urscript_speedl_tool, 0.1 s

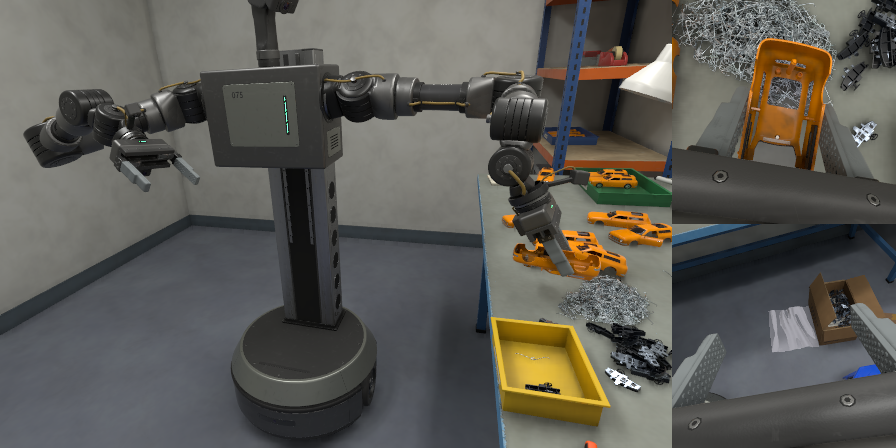R -344 184 755, 71 50 -50, -50 -14 -85, 105. L 409 344 637, 46 84 -28, -53 1 -85, 55. Camera 424, -2 36 93, 100 5 0

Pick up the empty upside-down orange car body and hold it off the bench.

speedl(in_tool([0.002, -0.004, 0.026, 0.00, 0.00, 0.00]), a=5) # right
rq_move(19) # right
speedl(in_tool([0.000, 0.052, -0.005, 0.00, 0.00, 0.00]), a=5) # left
rq_move(151) # left
